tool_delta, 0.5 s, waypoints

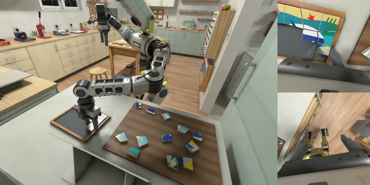R -250 214 989, 0 100 0, -46 0 89, 110. L -214 481 425, -1 100 0, 88 0 -48, 46. Base. Camera 510, 2 55 83, 100 -4 0

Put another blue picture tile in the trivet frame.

R500500500 L515534468500501491500 B500500500
